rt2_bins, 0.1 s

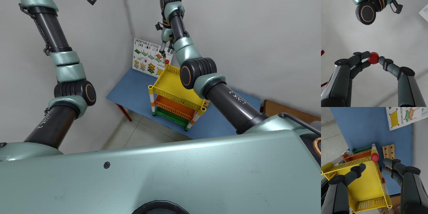R 676 -108 480, 2 -2 -100, 70 -72 2, 40, tips 0 -29 145, 12 28 146, -12 28 146. L 690 82 785, 54 -83 -15, 50 46 -74, 16, tips 0 17 144, 12 -17 146, -12 -16 145. Base. Camera 119 -6 901, 45 -5 -89, -11 -99 0

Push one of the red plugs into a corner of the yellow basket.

0 128 128 128 128 128 128 174 128 128 128 128 128 128 128 128 128 128 129 128 128 128 128 251 128 128 128 128 128 128 128 128 128 128 126 129
